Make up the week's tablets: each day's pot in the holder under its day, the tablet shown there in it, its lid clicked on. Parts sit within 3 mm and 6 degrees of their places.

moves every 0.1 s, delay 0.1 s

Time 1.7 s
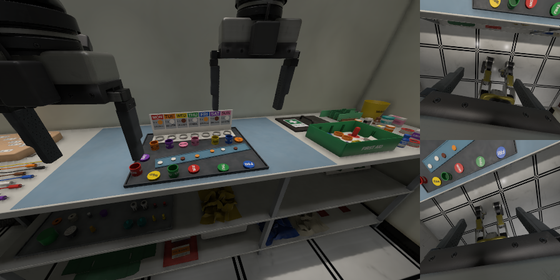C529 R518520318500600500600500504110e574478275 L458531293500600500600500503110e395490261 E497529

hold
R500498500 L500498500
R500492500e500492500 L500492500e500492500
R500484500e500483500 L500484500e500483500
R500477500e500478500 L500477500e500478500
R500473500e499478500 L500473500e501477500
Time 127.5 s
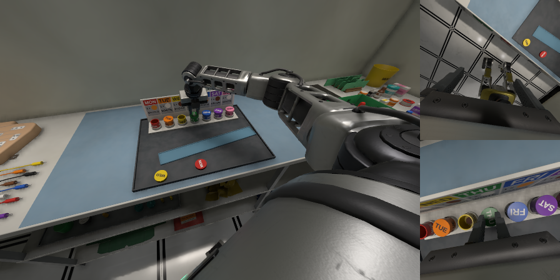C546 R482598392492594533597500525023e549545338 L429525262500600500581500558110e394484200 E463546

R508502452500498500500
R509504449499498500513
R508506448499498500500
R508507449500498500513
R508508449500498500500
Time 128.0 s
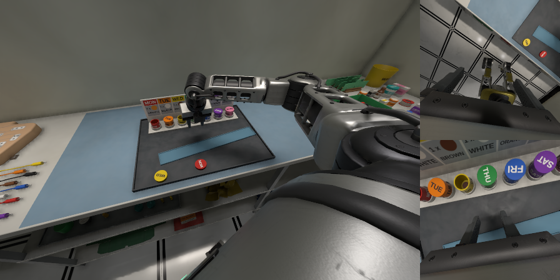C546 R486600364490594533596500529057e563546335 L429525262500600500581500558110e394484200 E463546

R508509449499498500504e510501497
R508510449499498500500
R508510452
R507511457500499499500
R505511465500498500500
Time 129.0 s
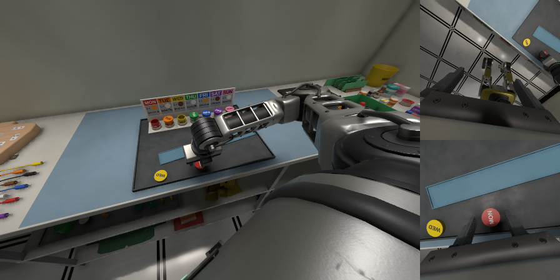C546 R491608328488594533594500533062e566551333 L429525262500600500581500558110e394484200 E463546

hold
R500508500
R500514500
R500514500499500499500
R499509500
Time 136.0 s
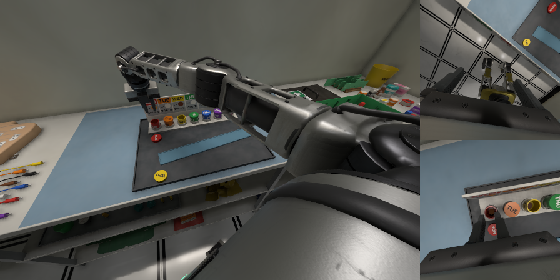C546 R437587381491596527595500530022e503536328 L429525262500600500581500558110e394484200 E463546

R501500493500500500512
R503509486501500500500
R505520480502499500528
R506530476503498501500e524524509
R506534474503498501500
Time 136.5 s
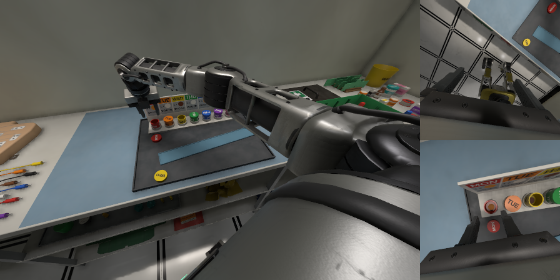C546 R438591375491596528595500531062e509539331 L429525262500600500581500558110e394484200 E463546

R504533477502499501500
R503527483502499501500
R502520489
R501513494
R500506498
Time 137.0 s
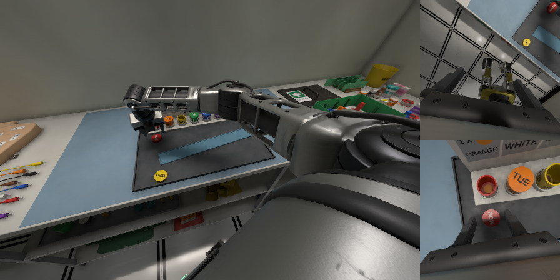C546 R440607365489594532594500533062e517550332 L429525262500600500581500558110e394484200 E463546

hold
hold
R500506500
R501512500
R501513500
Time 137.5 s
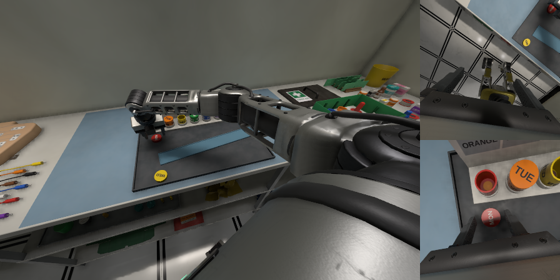C546 R440610364489594532594500533062e516550332 L429525262500600500581500558110e394484200 E463546

R500508501
R500504500
R500502500
R500501500500500500478
hold
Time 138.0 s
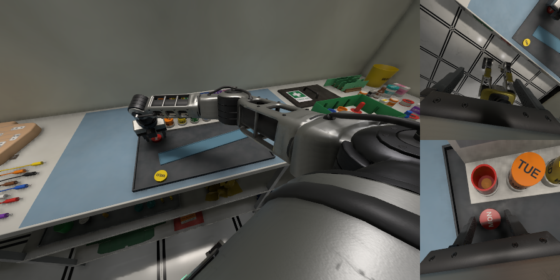C546 R440613365489594532594500533060e516552332 L429525262500600500581500558110e394484200 E463546

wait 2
R500498500500500500495
R500493500
R500486502
R498475507
R497466514500501500500
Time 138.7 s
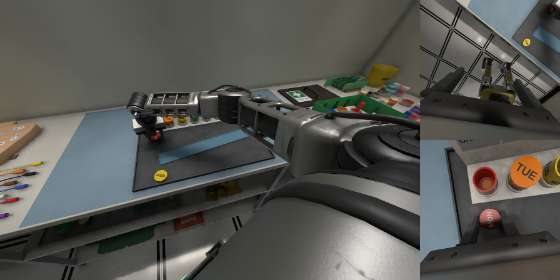C546 R440610365489594532594500533045e517551332 L429525262500600500581500558110e394484200 E463546

R495464522
R494468528500502500500
R494476529
R494485525501501500500
R495495518501501500500
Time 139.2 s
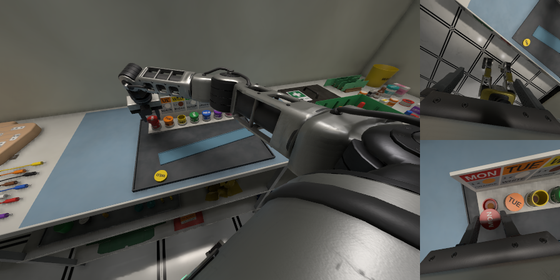C546 R438594377490594532595500531045e510541332 L429525262500600500581500558110e394484200 E463546

R497501511
R499502505
hold
hold
R500515500
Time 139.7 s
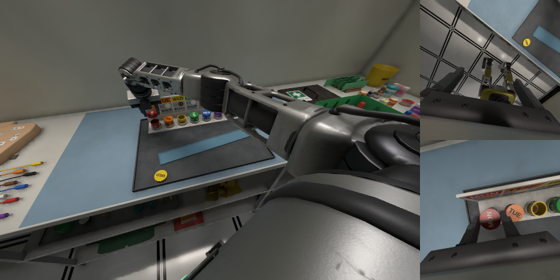C546 R437593382490594533595500530045e505540329 L429525262500600500581500558110e394484200 E463546

R499529500
R499527500
R500514500500500500510
R501506500500500500508
R500502500
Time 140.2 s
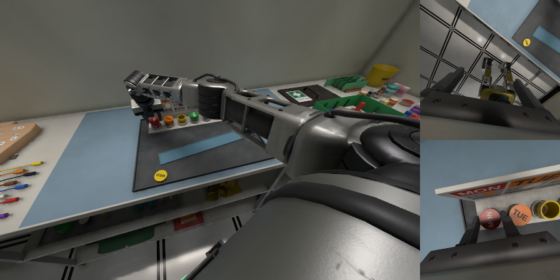C546 R437602382490594532595500530054e504544328 L429525262500600500581500558110e394484200 E463546

hold
R499498500
R499492503
R499487504
R499490503
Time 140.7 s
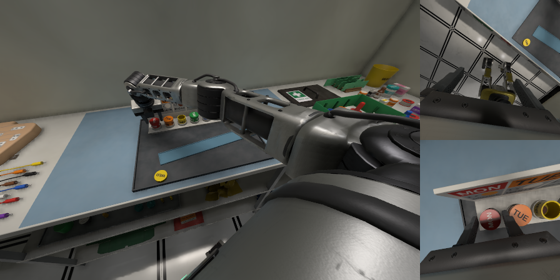C546 R436601383490594533595500530053e503543327 L429525262500600500581500558110e394484200 E463546

hold
hold
hold
R500500500500500500469
hold
hold
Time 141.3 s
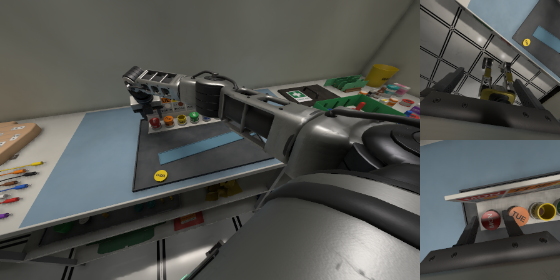C546 R436599383490594532595500530027e502542327 L429525262500600500581500558110e394484200 E463546

hold
R500503500
R500509500
R500515500
R500521500
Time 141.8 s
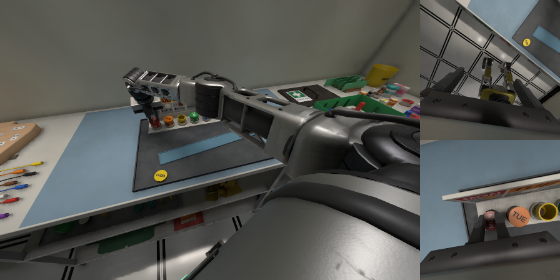C546 R436600383490594533595500530022e502543327 L429525262500600500581500558110e394484200 E463546

R501524500
R501524499
hold
hold
hold
